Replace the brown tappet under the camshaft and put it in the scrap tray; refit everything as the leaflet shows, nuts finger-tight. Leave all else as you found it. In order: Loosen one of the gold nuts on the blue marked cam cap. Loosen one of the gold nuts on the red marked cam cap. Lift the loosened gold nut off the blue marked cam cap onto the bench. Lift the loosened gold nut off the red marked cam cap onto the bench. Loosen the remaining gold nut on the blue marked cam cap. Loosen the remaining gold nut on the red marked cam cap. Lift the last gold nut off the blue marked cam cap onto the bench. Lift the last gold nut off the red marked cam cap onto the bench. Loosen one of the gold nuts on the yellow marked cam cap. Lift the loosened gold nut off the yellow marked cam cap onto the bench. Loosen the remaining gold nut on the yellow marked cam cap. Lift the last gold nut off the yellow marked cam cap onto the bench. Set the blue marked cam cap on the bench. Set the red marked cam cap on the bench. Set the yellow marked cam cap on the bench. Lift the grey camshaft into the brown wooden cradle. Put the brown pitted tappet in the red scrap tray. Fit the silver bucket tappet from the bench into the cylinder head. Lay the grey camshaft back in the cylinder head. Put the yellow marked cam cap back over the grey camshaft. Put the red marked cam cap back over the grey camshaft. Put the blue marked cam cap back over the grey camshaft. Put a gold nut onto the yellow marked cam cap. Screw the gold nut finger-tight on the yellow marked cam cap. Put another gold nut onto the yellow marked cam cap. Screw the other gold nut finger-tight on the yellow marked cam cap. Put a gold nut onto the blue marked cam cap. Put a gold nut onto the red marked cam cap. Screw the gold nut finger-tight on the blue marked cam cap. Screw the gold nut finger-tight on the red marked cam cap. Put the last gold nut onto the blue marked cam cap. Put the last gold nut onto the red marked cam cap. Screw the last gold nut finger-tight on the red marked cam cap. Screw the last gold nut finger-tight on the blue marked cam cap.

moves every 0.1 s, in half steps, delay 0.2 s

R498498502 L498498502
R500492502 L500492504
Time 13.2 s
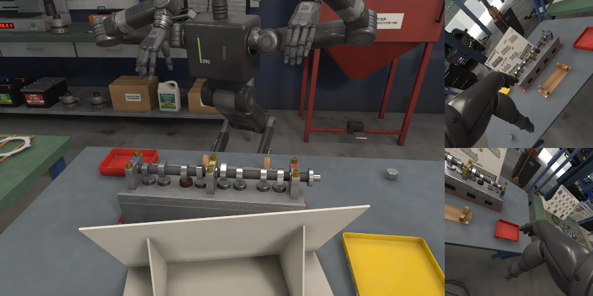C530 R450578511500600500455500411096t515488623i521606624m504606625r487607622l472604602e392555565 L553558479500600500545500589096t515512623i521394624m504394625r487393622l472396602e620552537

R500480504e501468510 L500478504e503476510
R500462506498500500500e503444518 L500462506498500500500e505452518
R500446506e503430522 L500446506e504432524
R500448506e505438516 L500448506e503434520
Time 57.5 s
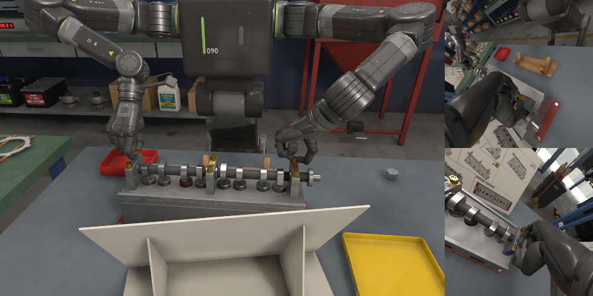C530 R446606423499600500496500400002t518534606i518557608m507544564r490541557l478541552e383525482 L543606411500600499585499447002t518466606i518442608m507457564r490459557l479459552e614536448

R502500502502432498500e499484510 L502498500498430500500e531480536
R502500502500440500500e519454491 L504498499500438500500m500499499r500498499l500500499
R502498502500450500500e518466487 L504498499500448500500e513468518
R502498500500454502500e503502494 L504498499500454498500
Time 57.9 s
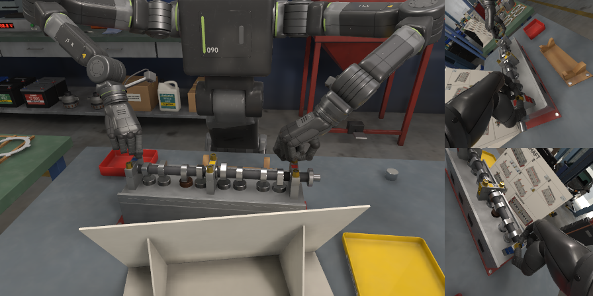C530 R446606423500600500546500411002t518534606i518558608m507545563r490542556l478542551e380521488 L543606411500600500600500495002t519466606i518442608m507456563r490459556l478458551e623534457

R502498500500456500500 L502498500500456498500
R502498502500454500500e481560507 L502500500500456498500
R502498502500450500500 L502500502500452500500e505490509
R502500502500446500500 L502500502500448500500e512512511
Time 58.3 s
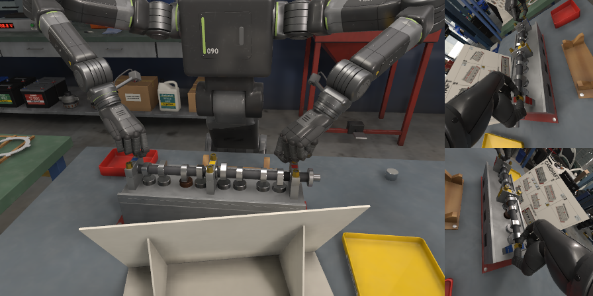C530 R446606423500600500576500435002t518534606i518557608m507545563r490543556l478542551e381521487 L544606411500600500594500535002t519466606i518442608m507455563r490457556l478458551e625528460

R502498502500442500500 L502500502500444500500e516532510
R502498502500440500500 L504500501500440500500
R502498502500434500500 L505500503500432500500
R503498504500422500500 L505500503500420500500
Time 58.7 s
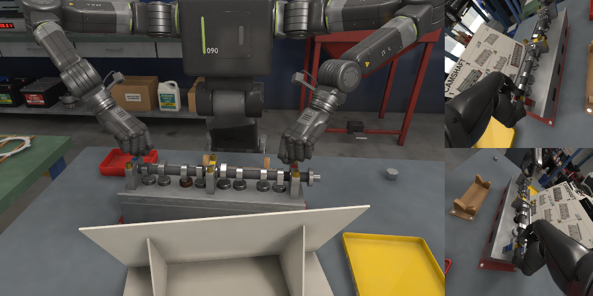C530 R446606423500600500594501466002t518534606i518557608m507545563r490543556l478542551e380530486 L544606411501600500577500564002t518466606i518442608m507455563r490457556l478458551e626529462

R503498504498410500500 L502500502500410500500
R503498504498398500500e549516433 L503498504500396500500
R503498504500388500500 L503498504500386500500
R503498506500380500500e574502421 L503498504500380500500e412506417
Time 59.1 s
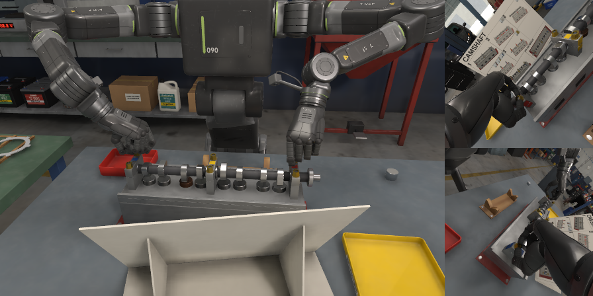C530 R447606423500600500599500517002t518534606i518557609m507545563r490543556l478542551e385535477 L544606411500600500534500594002t518466606i518442608m507455563r490457556l478458551e625533459

R501498506500378500500 L503498504502378500500
R501498506500378502500e574496437 L501498504502378498500
R501498506500378502500e568492448 L501500506502378498500e406502444
R499498506500378502500 L499500506502378498500
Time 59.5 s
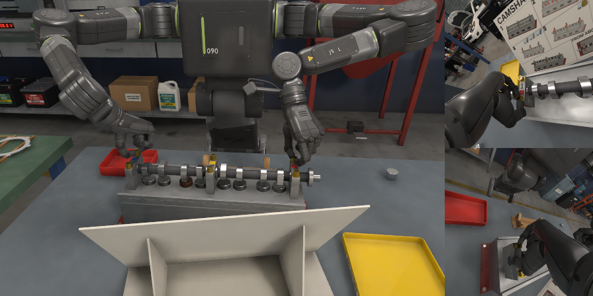C530 R447606423501600500557500582002t518534606i518557608m507545563r490543556l478542551e398536463 L545605412499600500457500590003t518466606i518443608m507455563r490457556l478458551e610535444

R499498504500382500500e547484471 L499498504502380500500e409440466
R499498504500416502500 L499498504502414500500e431434479
R498498502498458502500 L500498502500456500500
R500498502498490500500 L500498502
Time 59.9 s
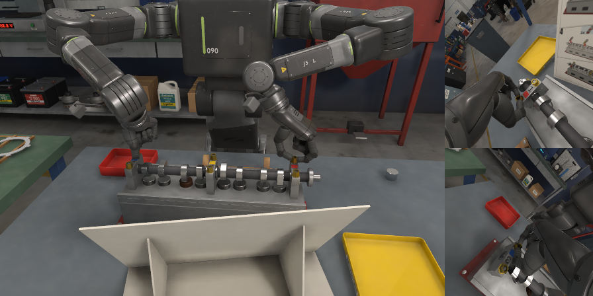C530 R447606424500600500478500598002t518534606i518557608m507545563r490543556l478542551e409535455 L544606412500600500405500531003t518466606i518443608m507455563r490457556l478458551e592534435

hold
hold
R500498502500504500500t500506497i501493496 L500498502500504500500t500494497i502507497
R500498502500510500500t500501500i500499500 L500498502500510500500t500499500i500501500
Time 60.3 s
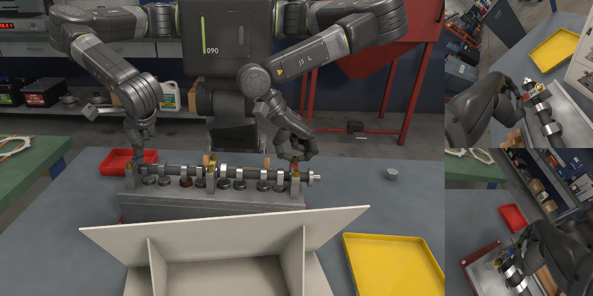C530 R447606424500600500461500592002t518534606i518557608m507545563r490543556l478542551e411533454 L544605412500600500401500512003t518466606i518443608m507455563r490457556l478458551e588528434

R500498500500528500500t500499500i500501500 L500498502500528500500t500501500i500499500
R500500500500550500500t500498500i500502500 L502498502500550502500t500502500i499498500
R500500500500582500500t500497500i500502500e472510516 L502500500500582502500t500503500i500498499e535478517
R502498500500606500500t500497501i499502500 L504498499500606500500t500503500i500497499
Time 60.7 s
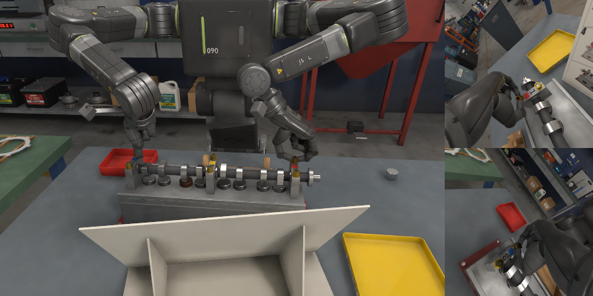C530 R447606424500600500465500594003t518534606i518558609m507545563r490543556l478542551e410534454 L544605412500600500401500516003t518467607i519442608m507455563r490457556l478458551e588528434

R502496500500618500500t500496500i499506499m500499503r500499502l500499502e443508540 L502498500500618500500t499505501i499496500
R500498500500622500500t500498500i499506499m500499506r500499504l500499503 L502498502500622500500t499504499i499497500
R500498498498622500500t500500499i500503499r500497505l500499503e426500563 L500498500500622502500t499502499m500500501e604512564
R498498498498622498500t500501500m499500506r500499506l501498505 L500496500498622502500t500498500i500498500m500501505r500501502l500501501
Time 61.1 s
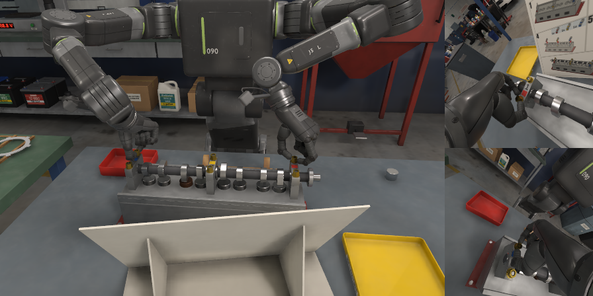C530 R447606423500600500533500594008t518530607i518561609m507545563r490542556l478542551e403536459 L545606412500600501434500575009t518471607i518439608m507455563r490457556l478458551e599524439

R498496500498618498500m499500506l501499503e428492579 L500496498498618502500t500497500m500501506r500502506l501502505
R498498500500616498500r500500504 L500498498498616502500i500499500m500500506r500502505l501501504
R498496500500598498500m500500503l500500502e451482569 L498498498500600502500t500499500m500500506r500502504l501501506e545488550
R498498500498580498500r500500502 L500496498498582502500m500500505r500502504
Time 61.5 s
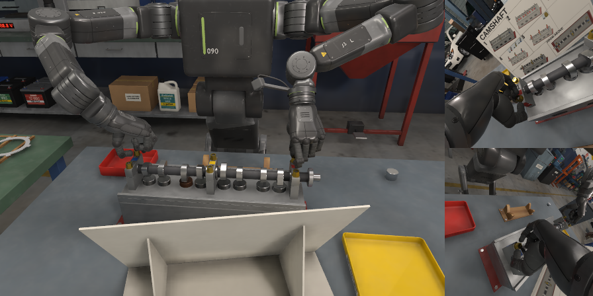C530 R447606423499600500592501540010t518529606i518565608m506544571r490540563l478540556e388536472 L545606411501600501511499599010t517471607i518436608m507456567r490458558l478459552e618526453

R498498502498568498500r500500502 L498496498500570502500m500501504l500501504
R498500502498564500500m500500501l501500501 L500498500500564502500r500500502l500500502
R498498502500560500500e488470530 L500496498498558502500r500500502e492478499
R498498502500554500500l501500501 L500496498498552500500r500499501e502506500
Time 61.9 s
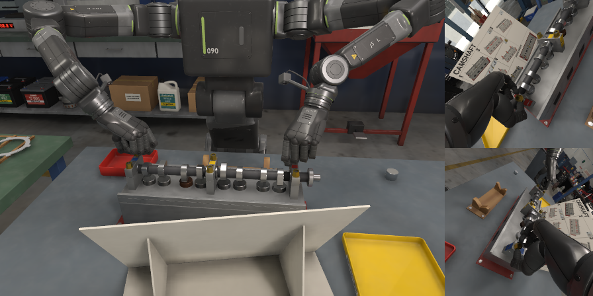C530 R447606423500600500598500481009t518530607i518565608m506543574r490540565l478540558e381533484 L544606411501600501565499576010t517470607i518436608m507456573r490461564l479461558e624522460

R498498502500550500500l500499501 L500498498500550500500r500499502e512542498
R500498502500550500500e503464508 L500500502500552500500
R502496502500552500500e501476508 L500500502500552502500
R501498504500554500500e495500511 L498498502500554500500
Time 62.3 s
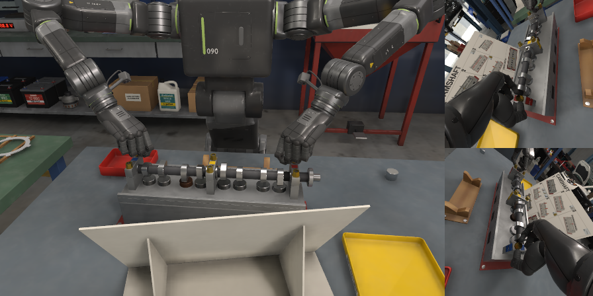C530 R446606423500600501584500446009t518530607i518565608m506543574r490540566l479540559e379527488 L544605411501600500588499547009t517470607i518436608m507457574r490460565l478461559e623523460

R499498504500556500500e488526514 L496496503500556500500
R498498502500556500500e487544510 L497496505500558500500
R498498502500562500500e490554503 L498498502500562502500
R498498502498580500500e498554488 L498500502500580500500
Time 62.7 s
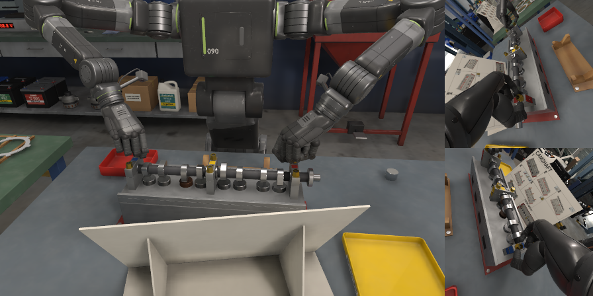C530 R446606423500600501559501420009t518530607i518565608m506543574r490540566l479539559e378526490 L544605411501600500599499512009t517470607i518436608m507457574r490460566l478461559e623530457

R498498502498600500500 L498500502500598500500
R498498502498614500500 L497500505500612500500
R500496502500620500500 L498496502500620500500e414508435
R500498502500620502500 L499498504500622500500
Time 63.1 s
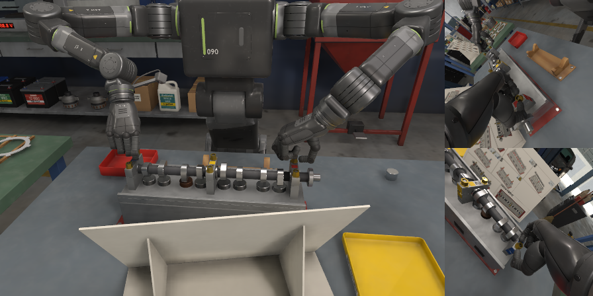C530 R446606424500600501511501401009t518530607i518565608m506543574r490540566l479539559e378536488 L544606411500600500592500460009t517470607i518436608m507457574r490460566l478461559e616535450

R503498504500622502500e579512400 L501498504500622500500e410492448
R503500506502622502500e586504407 L501500506500622498500
R505498507502622502500e590474417 L503498504498622498500
R503500508504622501500e591448427 L503500504498624498500
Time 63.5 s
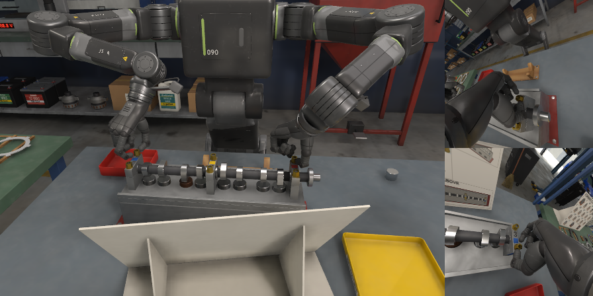C530 R446606423501600500435500424009t518530607i518565608m506543574r490540566l479539559e390539471 L543606412499600500534501406009t517470607i518436608m507457574r490460566l478461559e600536438

R503496506503618504500 L505496503498618498500
R503494504502582502500e558450468 L503496504497580496500
L500498502497536496500
R500494500500508500500
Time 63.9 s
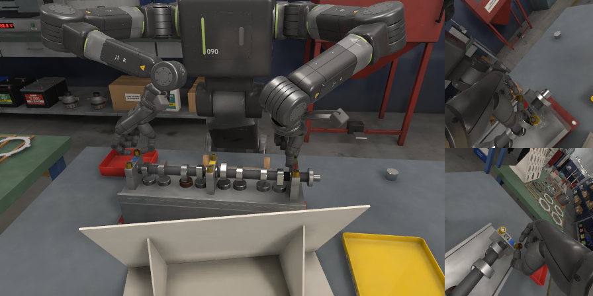C530 R446606424500600499400500496009t518530607i518565608m506543574r490540566l479539559e405533457 L543605412498600501453500412009t517470607i518436608m507457574r490460566l478461559e588534433

hold
hold
Rt499505500i500495500 Lt500495500i500505500
hold
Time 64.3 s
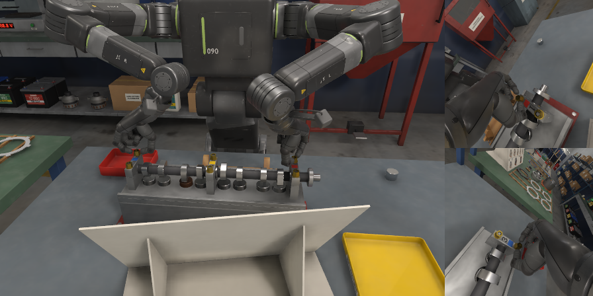C530 R446606424500600500401500512009t518530607i518565608m506543574r490540566l479539559e409528455 L543605412500600500440500420009t517470607i518436608m507457574r490460566l478461559e586533433

Rt500504500 Li501505500
Rt500498500i500495500 Lt500499500i501505500
Ri501495500 Lt500503500i501505500
Rt500497500i501495500 Lt500501499i500502499
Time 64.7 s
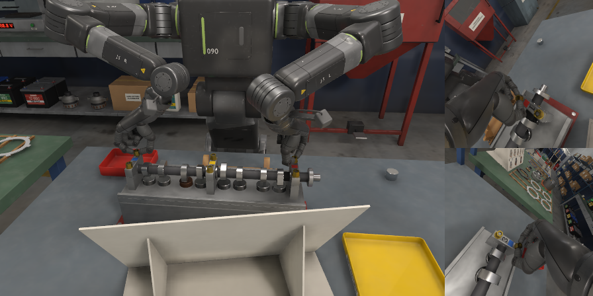C530 R447606424500600500401500512003t517533607i518560608m506543574r490540566l479539559e409528455 L543606412500600500440500420003t517467607i518440608m507457574r490460566l478461559e586533433

Rt501502498i501497498m500500499r500500499 Lt501496497i501505497m500500498r500500498l500500499
Rt501508497i501494496m500500497r500500497l501501498 Lt501491495i501508494m500500497r500500497l501500497
Rt501511495i501491494 Lt501490495i502509494
Rm500500497r500500497l501501497 Lt501490496i502511494m500500497r500500497
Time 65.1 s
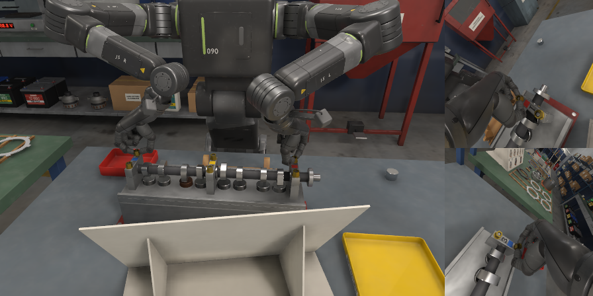C530 R446606424500600500401500512003t518532606i519557608m506543574r490540566l479539559e409528455 L543606412500600500440500420002t518467606i519442608m507457573r490460565l478460559e586533433

R500498502500490500500t501511495i502489494m500500497r500500497 L500498500500488500500m500500497r500500497l500500498
R500498502500466500500m500500497r500500497l500500498 L500498500500464500500m500500497l500500498
R498498500500434500500m500500497r500500497l500500498 L500498500500436500500m500500497r500500497l500500498e521504507
R498498500500404500500m500500497r500500497l500500498e466478529 L500498500500406500500m500500497r500500497l500499498
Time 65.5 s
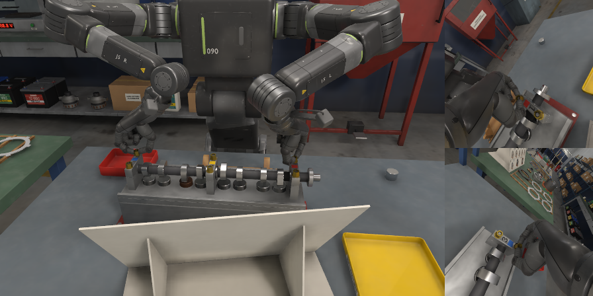C530 R446606424500600500400500508002t518534606i518557608m506543570r490540562l479540556e409528456 L543605412500600500444500417001t518466606i518442608m507456569r490460562l479460555e586533433

R498500498500388500500 L500498498500388500500
R498498498500380500500m500500497r500501497l500501498e434474560 L500498498500378502500m500500497r500499497l500499498
R500500498500378498500 L500498498498376500500e584506541
R500500498500380498500e410512591 L502498498500378500500
